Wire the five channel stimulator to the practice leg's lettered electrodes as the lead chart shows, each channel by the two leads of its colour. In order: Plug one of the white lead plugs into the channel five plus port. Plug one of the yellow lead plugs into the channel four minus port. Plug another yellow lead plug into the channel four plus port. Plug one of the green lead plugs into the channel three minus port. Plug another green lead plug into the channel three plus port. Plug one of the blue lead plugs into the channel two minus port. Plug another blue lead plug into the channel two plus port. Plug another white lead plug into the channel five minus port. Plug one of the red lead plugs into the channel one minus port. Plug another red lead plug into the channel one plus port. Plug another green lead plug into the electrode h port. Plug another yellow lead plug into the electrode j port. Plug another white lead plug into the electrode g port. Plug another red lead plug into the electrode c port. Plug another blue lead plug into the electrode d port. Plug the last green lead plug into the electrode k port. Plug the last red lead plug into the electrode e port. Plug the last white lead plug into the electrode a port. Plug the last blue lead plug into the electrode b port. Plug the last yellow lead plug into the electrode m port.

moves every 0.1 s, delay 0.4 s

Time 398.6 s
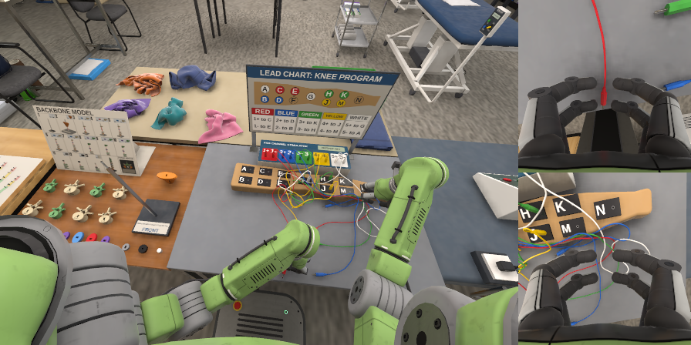C555 R603664335508597525596500471020t519483631i518518631m482518631r482482630e561625255 L526693289499600500593500463020t518518631i518482630m482482631r482517631e460642252

L499503500
hold
hold
hold
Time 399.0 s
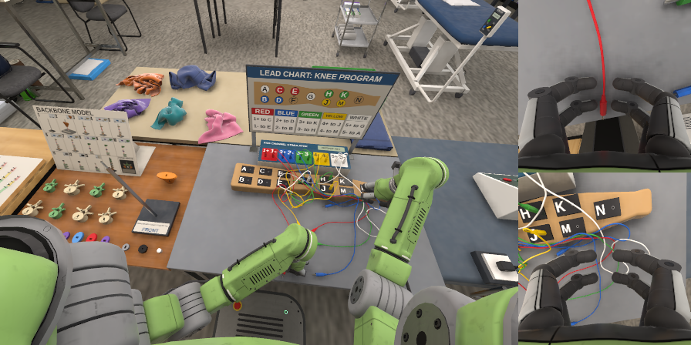C555 R603664335508597525596500471020t519483631i518518631m482518631r482482630e561625255 L526698289500600500592500461020t518518631i518482630m482482631r482517631e459643252

Lr500501500
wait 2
L498502500t500496500i500505500m500505500r500496500
L497502500
Lt500496500r500496500
Lt500497501i500504501m500504501r500496501
Li500504501m500504501r500496501
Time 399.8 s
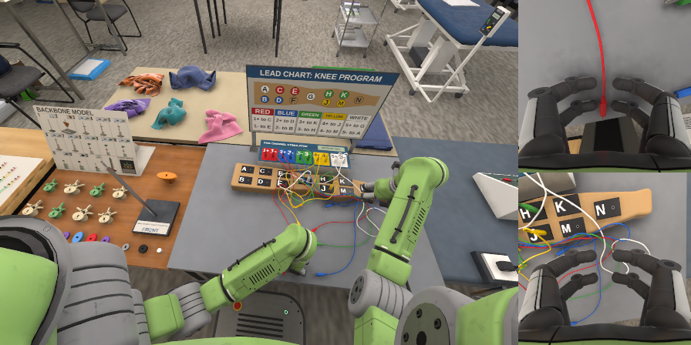C555 R603664335508597525596500471020t519483631i518518631m482518631r482482630e562625256 L526698289500600500592500461019t518517630i518482630m482483630r482518630e459644252

Lt500497501i500504501m500504501r500496501
Lt500496500i500505500m500499500r500501500
Lt500496500i500505500
Lt500496500i500505500
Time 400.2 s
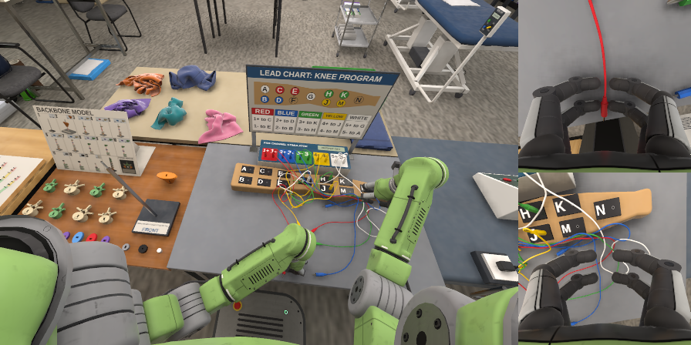C555 R603664335508597525596500471020t519483631i518518631m482518631r482482630e561625255 L526698289500600500592500461009t518513630i518487630m482488630r482513630e458644252

Lt500496500i500505500
Lt500496500i500505500
Lt500501500i500501500
Lt500494495i500512493m500511494r500489494
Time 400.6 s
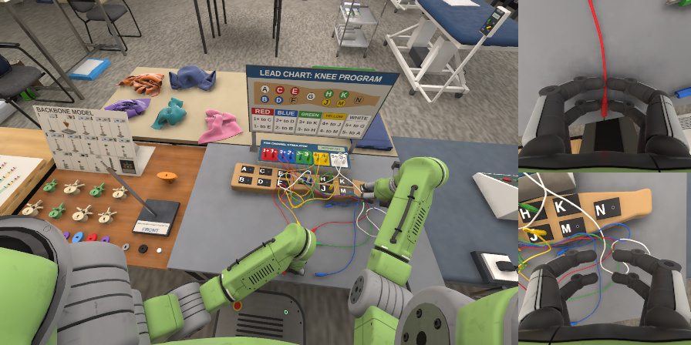C555 R603664335508597525596500471020t519483631i518518631m482518631r482482630e561625256 L526698289500600500592500462000t518508630i518493630m482488630r482513630e459644252

Lt500486490i500521484m500521486r500478486
Lt500481485i500527476m500527479r500473479
Li500527477m500525481r500475481
hold
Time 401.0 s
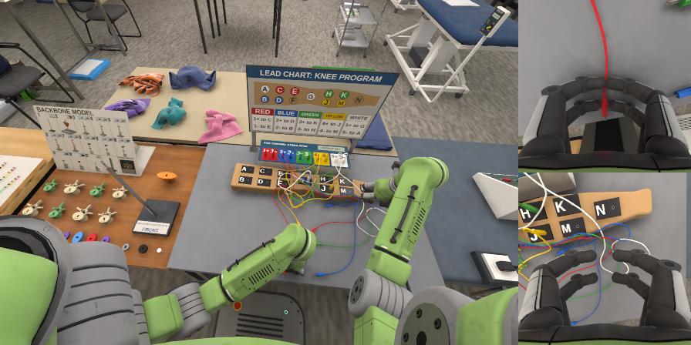C555 R603664335508597525596500471020t519483631i518518631m482518631r482482630e562625256 L526698289500600500592500462000t518507631i518494631m482487630r482513630e458644252

Lt500482486i500527478
hold
L498498499
L498493499
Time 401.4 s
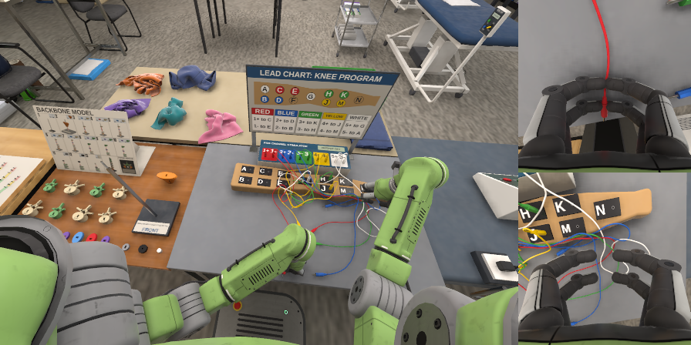C555 R603664335508597525596500471020t519483631i518518631m482518631r482482630e561625255 L526698289500600500592500461000t518506630i518495630m482490629r482510629e458644252

L499484499m500525481
L500476500i500527477r500475481
L499469506
L497465514501500500500
L495463527506499499500
L492465540513497499500
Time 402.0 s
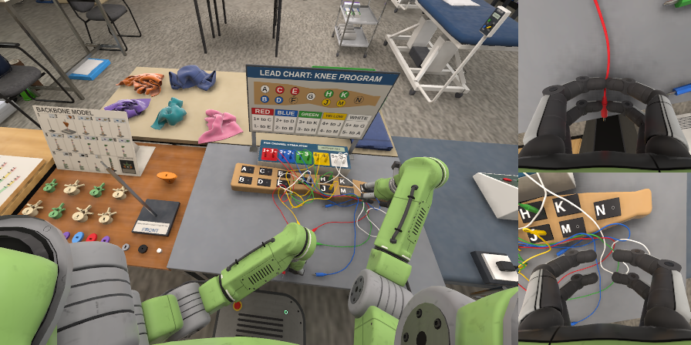C555 R603664335508597525596500471020t519483631i518518631m482518631r482482630e561625255 L525695289500600500592500462000t518506630i518495630m482490629r482510629e458643252

L491468549520495497500
L490473554526494496500
L489478558532493495500
L489482560535492495500
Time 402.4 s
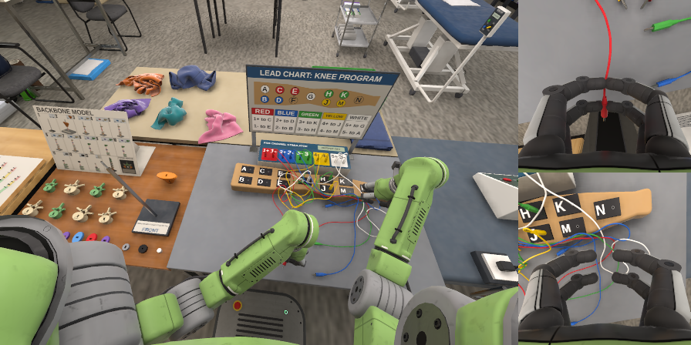C555 R603664335508597525596500471020t519483631i518518631m482518631r482482630e561625255 L524681295501600504593500462000t518507630i518495630m482490629r482510629e461639254

L489485560536492494500
L490488560537492494500
L490491560538491494500
L491494559538492493500t500481485
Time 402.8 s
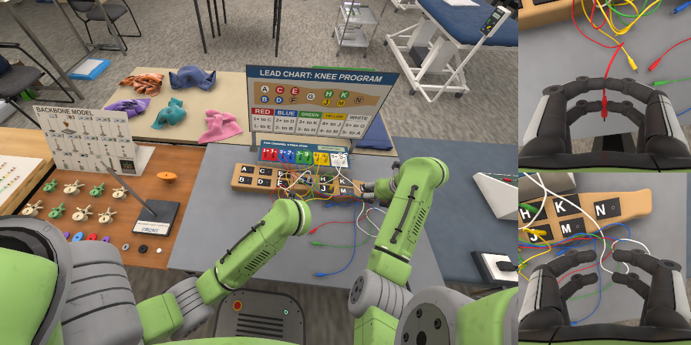C555 R603664335508597525596500471020t519483631i518518631m482518631r482482630e561625255 L521670319505593538596507471000t518507630i518495630m482490629r482510629e459640253

L490498560538492493500
L491502559537493494500
L493507554533495495500
L495512546527496495500m500525481
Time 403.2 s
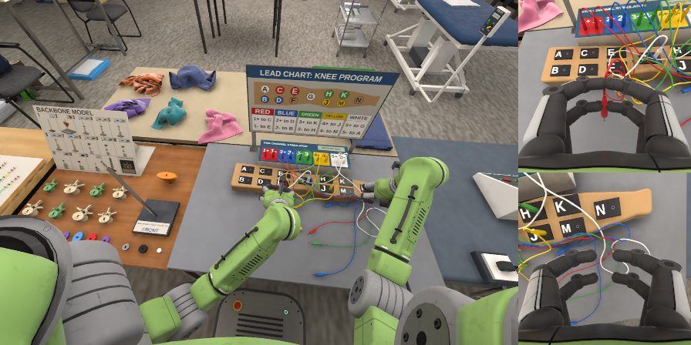C555 R603664335508597525596500471020t519483631i518518631m482518631r482482630e562625255 L516664346503562578599510488000t518507630i518495630m482490629r482510629e456645251

L497516532517498497500r500474481
L498517519509500498500
L498512508
L499504502
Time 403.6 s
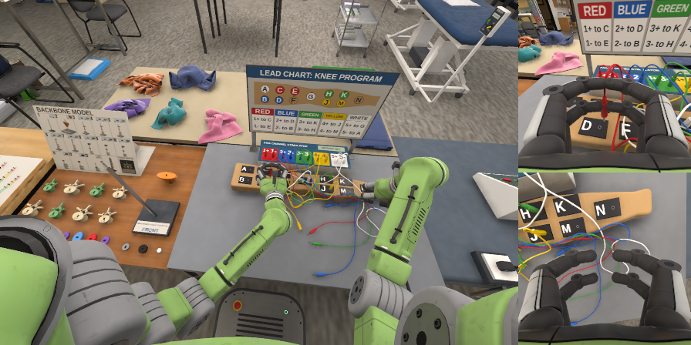C555 R603664335508597525596500471020t519483631i518518631m482518631r482482630e562625255 L512663372496516599600504504000t518506631i518495630m482491629r482510629e460647256

hold
hold
hold
hold
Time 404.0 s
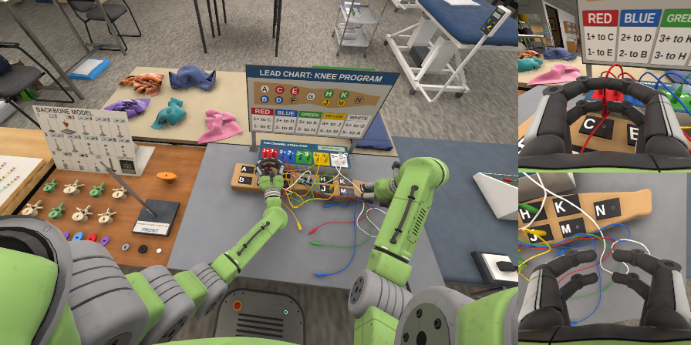C555 R603664335508597525596500471020t519483631i518518631m482518631r482482630e561625255 L511669382494500600600500506000t518506631i518495630m482491629r482510629e466646263

L499500500
L499499500
L499499500m500526481
hold
Li500527477
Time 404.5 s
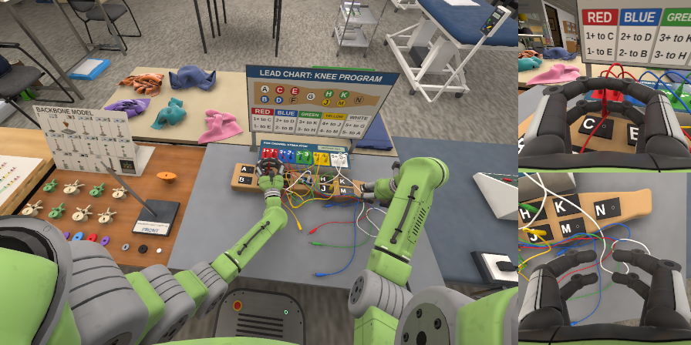C555 R603664335508597525596500471020t519483631i518518631m482518631r482482630e561625255 L511669382494500600600500506000t518506631i518495630m482491629r482510629e466646263

hold
L500500498
L502500496
L502502496
L500504497
L499505499
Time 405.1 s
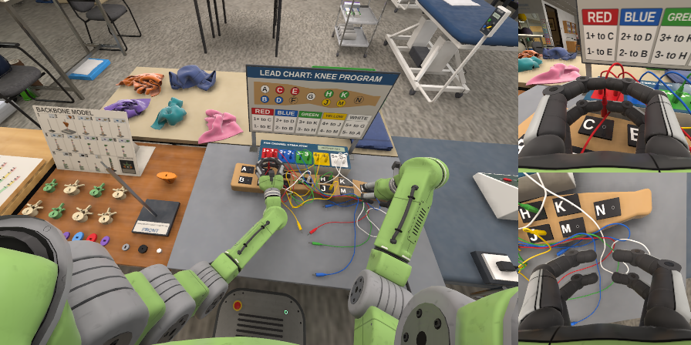C555 R603664335508597525596500471020t519483631i518518631m482518631r482482630e561625255 L511669382494500600600500506000t518506631i518495630m482491629r482510629e466646264

L499504499
L497502501
L493500503
L490499504
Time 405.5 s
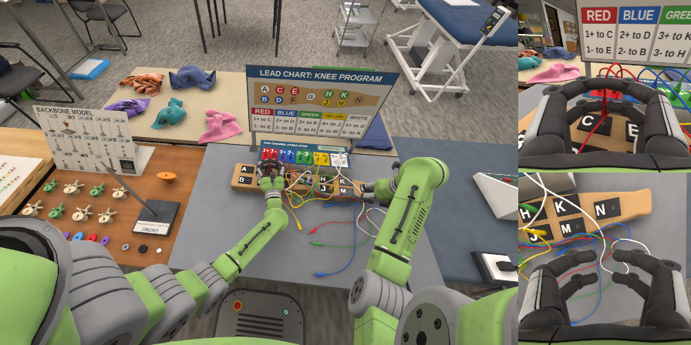C555 R603664335508597525596500471020t519483631i518518631m482518631r482482630e561625255 L512670381494500600600500506000t518506631i518495630m482491629r482510629e466646264

L489499505
L488499505
L488499505
L489499505
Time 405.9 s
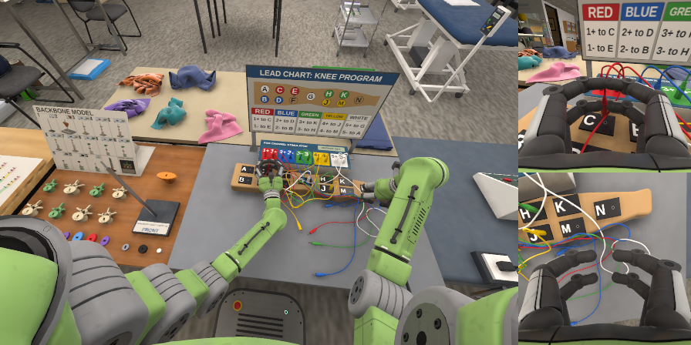C555 R603664335508597525596500471020t519483631i518518631m482518631r482482630e561625255 L510671382494500600600500506000t518506631i518495630m482491629r482510629e466646264

L489499505
L491499504
hold
L502498498
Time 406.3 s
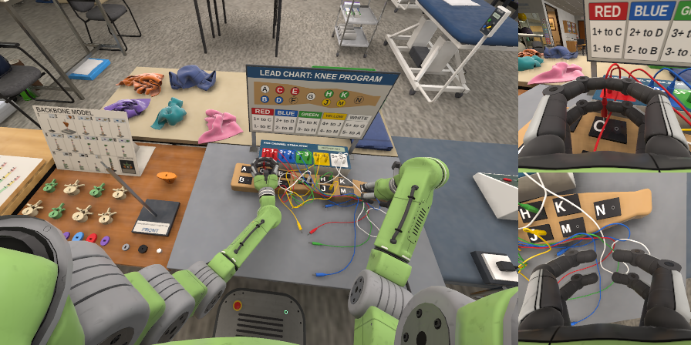C555 R603664335508597525596500471020t519483631i518518631m482518631r482482630e561625255 L505671385495500600600500505000t518506631i518495630m482491629r482510629e465647264

L510496493
L516495489
L520495488
L516496490
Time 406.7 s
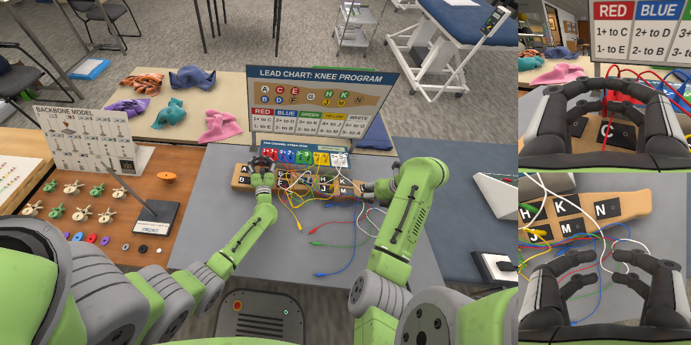C555 R603664335508597525596500471020t519483631i518518631m482518631r482482630e561625255 L503671386494500600600500506000t518506631i518495630m482491629r482510629e464647264

L508498495
hold
hold
hold
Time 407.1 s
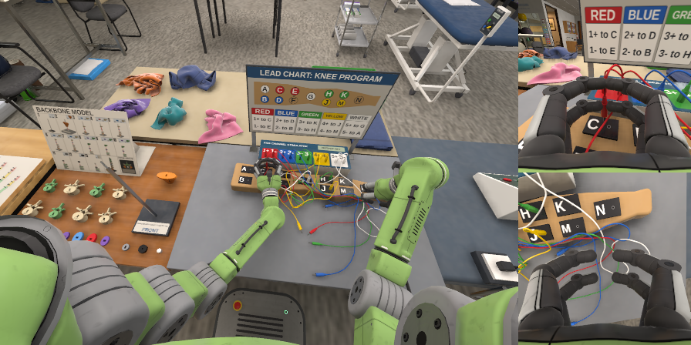C555 R603664335508597525596500471020t519483631i518518631m482518631r482482630e561625255 L510669382494500600600500506000t518506631i518495630m482491629r482510629e465646263

L496499501
L494500502
L495502502
L498505500
L500504500
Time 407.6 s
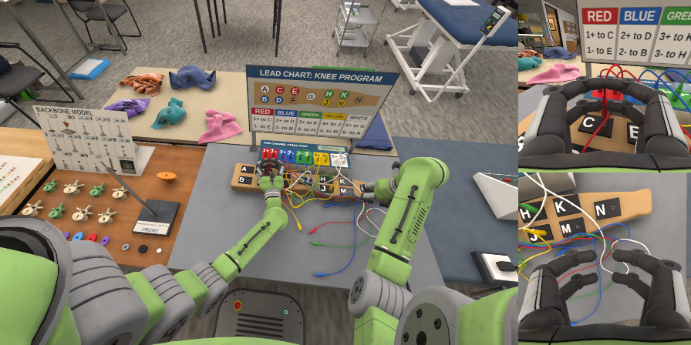C555 R603664335508597525596500471020t519483631i518518631m482518631r482482630e561625255 L511669382494500600600500506000t518506631i518495630m482491629r482510629e466646263

L500502499
L504501496
L508500492
L510499491
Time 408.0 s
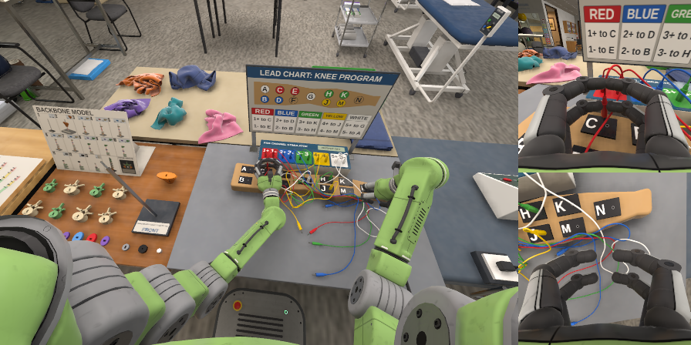C555 R603664335508597525596500471020t519483631i518518631m482518631r482482630e561625255 L510671383494500600600500506000t518506631i518495630m482491629r482510629e466646264

L510499492
L511499492
L511499492
L511499492
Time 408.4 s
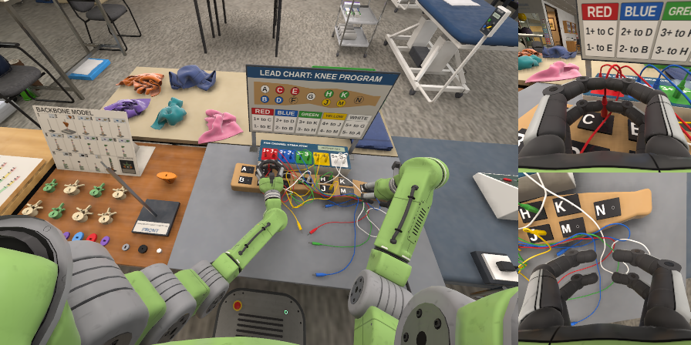C555 R603664335508597525596500471020t519483631i518518631m482518631r482482630e561625255 L512671381494500600600500506000t518506631i518495630m482491629r482510629e467646264

L510499492
L511500491
L510500492
L506499495
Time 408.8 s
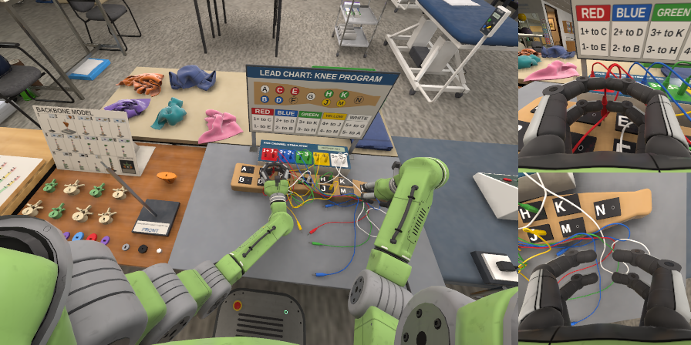C555 R603664335508597525596500471020t519483631i518518631m482518631r482482630e561625255 L516671378494500600600500506000t518506631i518495630m482491629r482510629e468646264

L500498499
L490496505
L481495511
L475495515
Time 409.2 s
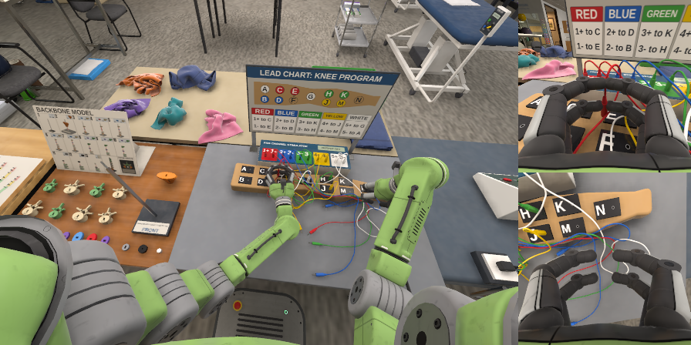C555 R603664335508597525596500471020t519483631i518518631m482518631r482482630e561625255 L521672375494500600600500506000t518506631i518495630m482491629r482510629e470646264

L475496515
L483498509
L493499503
hold
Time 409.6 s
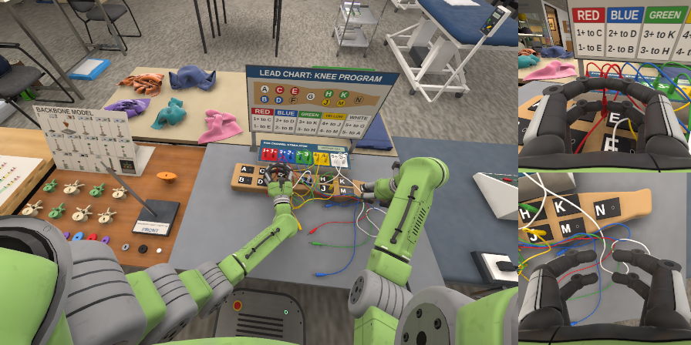C555 R603664335507597525596500471020t519483631i518518631m482518631r482482630e561625255 L518671377494500600600500506000t518506631i518495630m482491629r482510629e469646264

hold
hold
hold
L499500499
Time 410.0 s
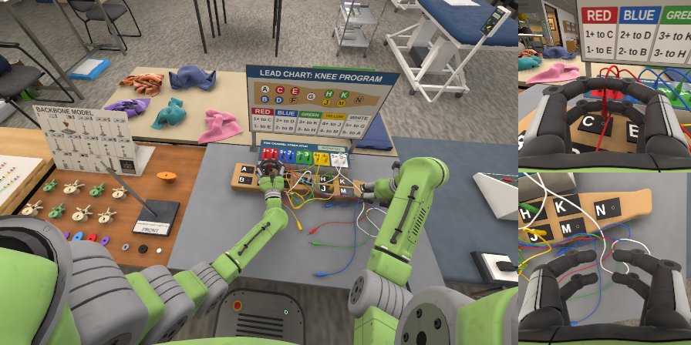C555 R603664335508597525596500471020t519483631i518518631m482518631r482482630e562625255 L511670381495500600600500505000t518506631i518495630m482491629r482510629e466646263

L498502499
L498503499
L499503499
L499502499
L499502499
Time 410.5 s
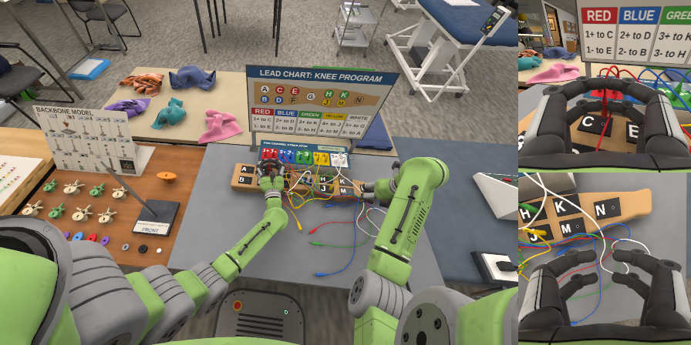C555 R603664335508597525596500471020t519483631i518518631m482518631r482482630e561625255 L511670382494500600600500506000t518506631i518495630m482491629r482510629e466646264

L499502500
hold
L499501499
L499501499
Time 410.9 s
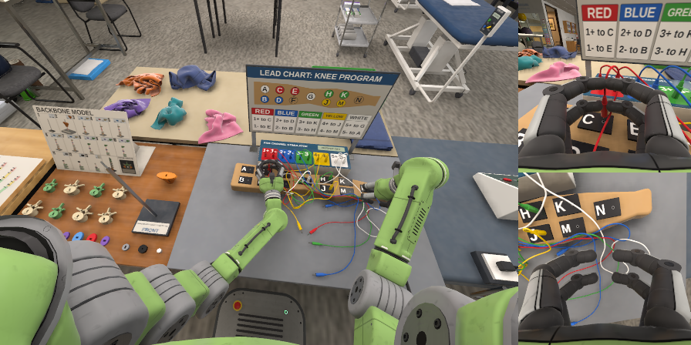C555 R603664335508597525596500471020t519483631i518518631m482518631r482482630e561625255 L511671381494500600600500506000t518506631i518495630m482491629r482510629e466646264

L499501499
L499501499
L499502499
hold
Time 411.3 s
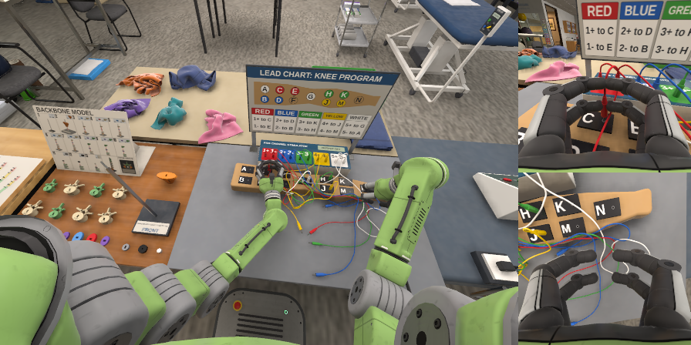C555 R603664335508597525596500471020t519483631i518518631m482518631r482482630e561625255 L511672382494500600600500506000t518506631i518495630m482491629r482510629e467646264

L499503499
hold
L499503499
hold
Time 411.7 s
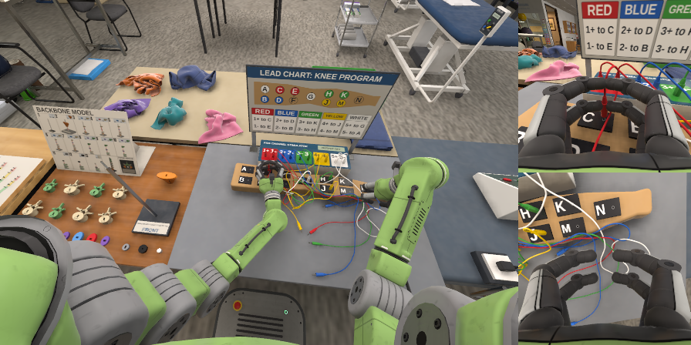C555 R603664335508597525596500471020t519483631i518518631m482518631r482482630e561625255 L511672382494500600600500506000t518506631i518495630m482490629r482510629e467646264

hold
L499507498
L499510497
L498511497
L498513497
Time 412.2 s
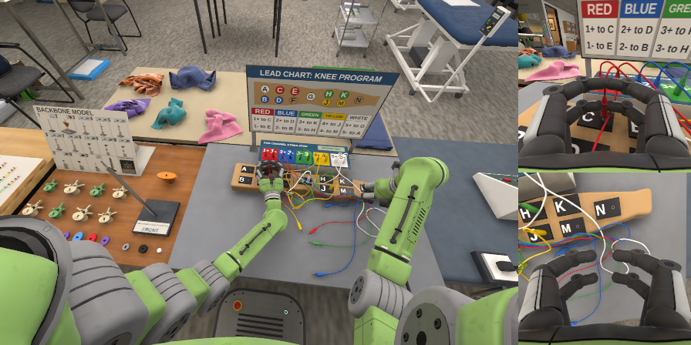C555 R603664335508597525596500471020t519483631i518518631m482518631r482482630e561625255 L511673382494500600600500506000t518506631i518495630m482490629r482510629e467646265

L497514497
L498511498m500526480
L498511497
L498510497
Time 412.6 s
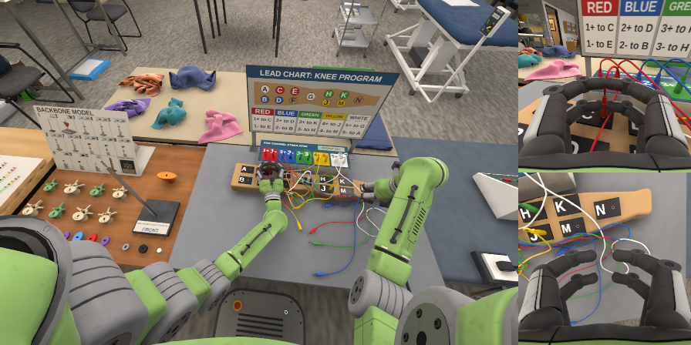C555 R603664335508597525596500471020t519483631i518518631m482518631r482482630e562625256 L511674382494499600600499506000t518506631i518495630m482490629r482510629e468646266

L498506498
L499501499
L499499500
L499498500
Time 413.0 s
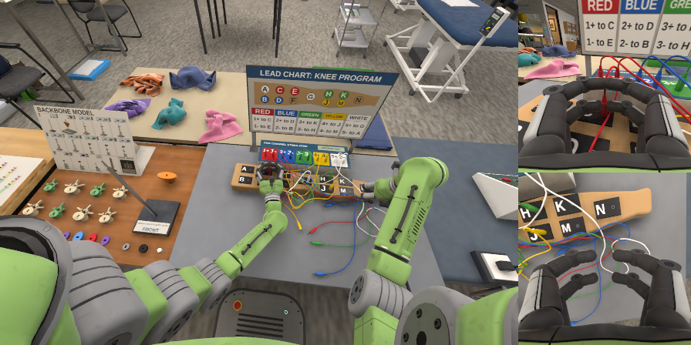C555 R603664335508597525596500471020t519483631i518518631m482518631r482482630e562625256 L511675382494499600600499506000t518506631i518495630m482490629r482510629e468646267

hold
L499498499
hold
hold
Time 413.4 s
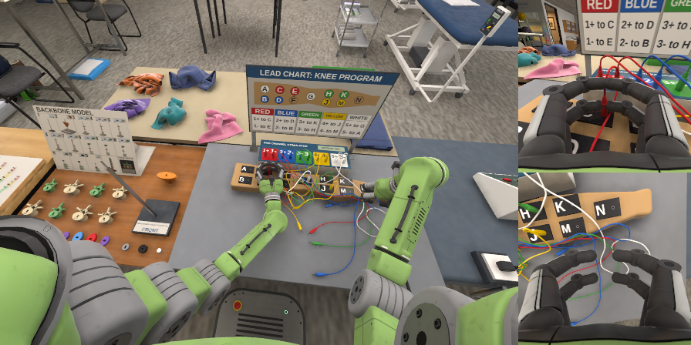C555 R603664335508597525596500471020t519483631i518518631m482518631r482482630e561625255 L511675382494500600600500506000t518506631i518495630m482490629r482510629e467646265

hold
hold
hold
hold
hold
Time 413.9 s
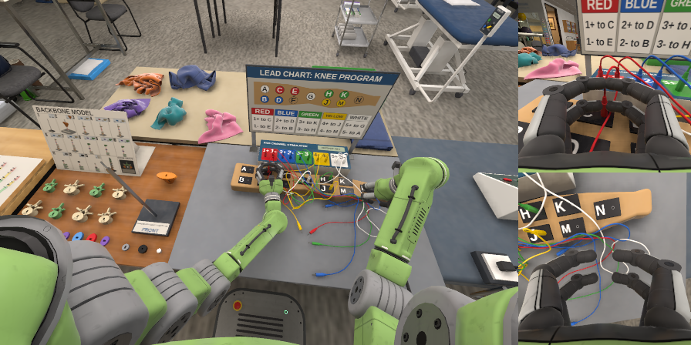C555 R603664335508597525596500471020t519483631i518518631m482518631r482482630e561625255 L511675381494500600600500506000t518506631i518495630m482490629r482510629e467646265

R507506501499499500500 L500499500
R516514502497497500500 L500500500t500485488i500523482m500522484r500478484
R528520494494493501500 Lt500496495i500508493m500509494r500491494
R537522483491489501500 Lt500508499i500492499m500496500r500504500
R543524472489487501500 Lt500511500i500487500m500492501r500508501
R544525467489487501500 Lt500511501i500486501m500492501r500509501
R540525468490489501500 L499500496t500505501i500492502m500493502r500506502
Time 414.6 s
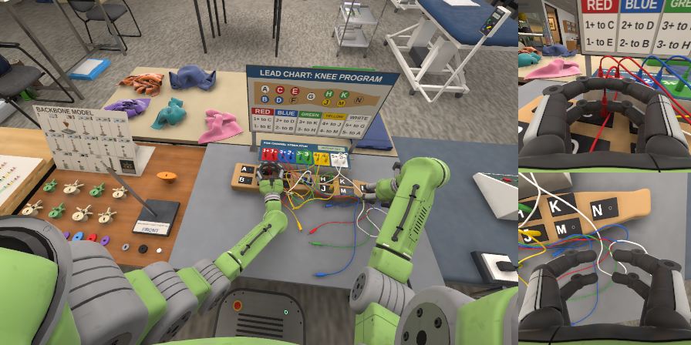C555 R607667335507597523596499473020t519483631i518518631m482518631r482482630e564625257 L511675382494500600600500506000t518506631i518495630m482490629r482510629e468646265

R533524472492491501500 L499499491i500498501m500498501r500502501
R522522479495494500500 L499497485t500499500
R512518486497497499500 L500494479m500501500r500499500
R505510493 L500493472
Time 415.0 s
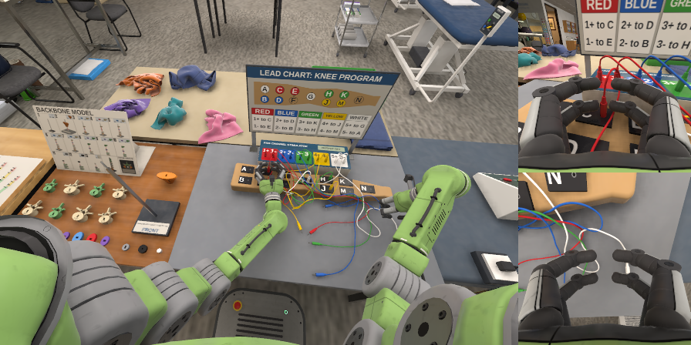C555 R624677325501600509600500490020t519483631i518518631m482518631r482482630e572624262 L511675382494500600600500506017t518517630i518484630m482484630r482516630e468646265

R501503497500499499500 L499490468
L489485472501501501500
L477480481502504504500
L459483490503512511500
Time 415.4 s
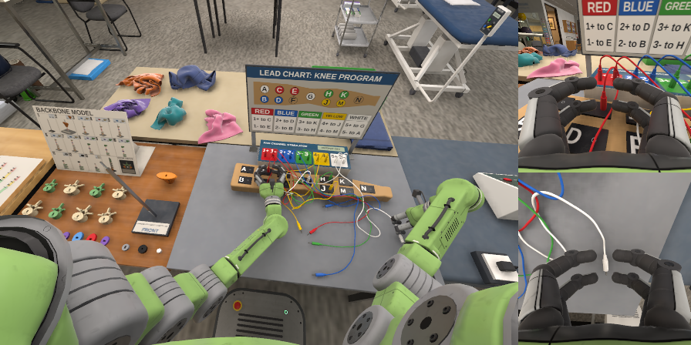C555 R634687316499600500600501500020t519483631i518518631m482518631r482482630e578626263 L511674376494500600600500506020t518518630i518482631m482482631r482518631e464647261

L446489495503518519500
L443497497498520525500
L448501500493518527500
L456502501489515524500
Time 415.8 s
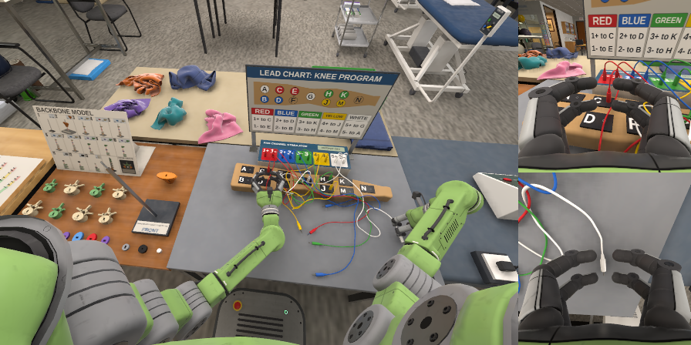C555 R635688315500600500600500501020t519483631i518518631m482518631r482482630e578626263 L507668365497500600600502503019t518517630i518482631m482482631r482518631e455648251

L464501501486512521500
L466501502482511521500
L500500499500500500500
L514499498
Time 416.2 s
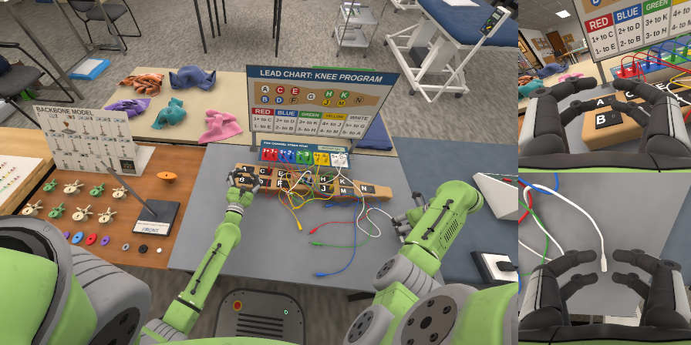C555 R635688316500600500600500501020t519483631i518518631m482518631r482482630e579626263 L487666365523507597591533476019t518517630i518482631m482482631r482518631e448645233

hold
hold
hold
R499501499
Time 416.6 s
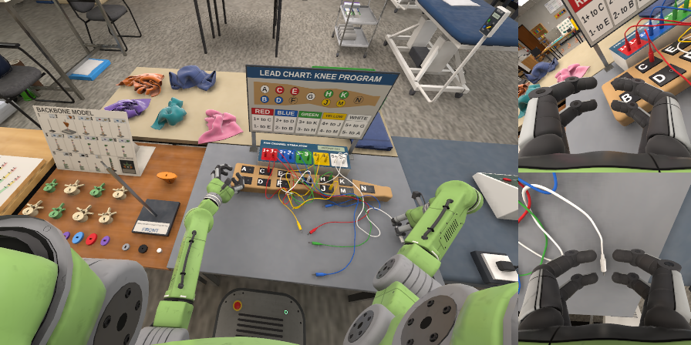C555 R635688316500600500600500501020t519483631i518518631m482518631r482482630e578626263 L478667365531524592580546461019t518517630i518482631m482482631r482517631e451636233

R498509500500499500500
R496517500500498500500
R497519500
R498516500
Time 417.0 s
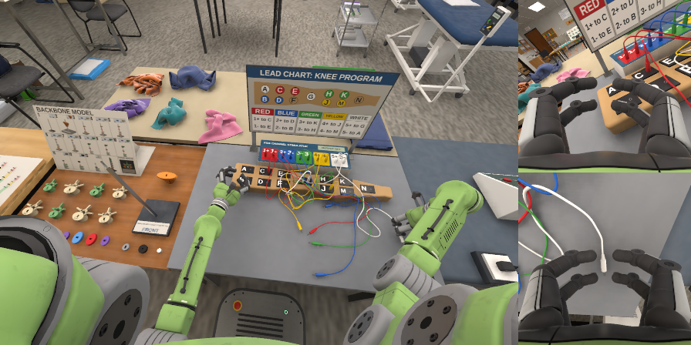C555 R635688316500600500600500501020t519483631i518518631m482518631r482482630e579626263 L480668364530519594583543465019t518517630i518482631m482482631r482518631e451638231

R499511499
R499508499
R499505499
R499503499
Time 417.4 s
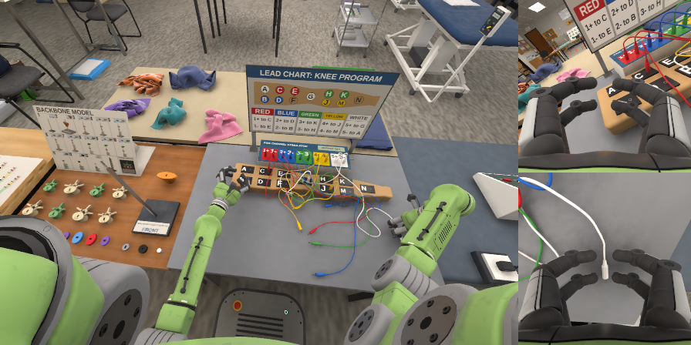C555 R634694316500600500600500502020t519483631i518518631m482518631r482482630e578628263 L480667365530519594583543465019t518517630i518482631m482482631r482518631e451638232

hold
Ri500499500
hold
hold
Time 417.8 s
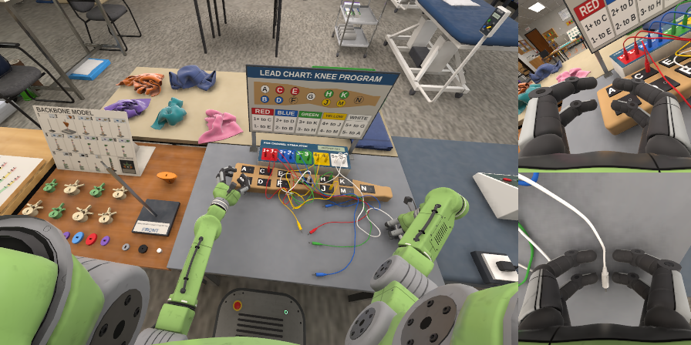C555 R634698316500600500600500502019t519483631i518518631m482518630r482482630e578629263 L480667365530519594583543465019t518517630i518482631m482482631r482518631e451638232

hold
Rt500504500i500495500m500495500r500504500
hold
Rt500504500i500495500r500504500
Rt500503501i500496501m500496501r500504501
Ri500496501m500496501r500504501
Rt500503500i500495500m500496500r500504500
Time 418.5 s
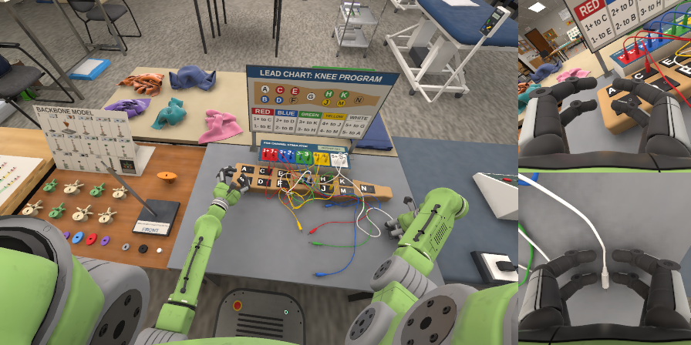C555 R634698316500600500600500502017t519484630i518516630m482517630r482483630e578629263 L480667365530519594583543465019t518517630i518482631m482482631r482518631e451638232

Rt500504500i500495500m500501500r500499500
Rt500504500i500495500r500499500
Rt500504500i500495500
Rt500504500i500495500
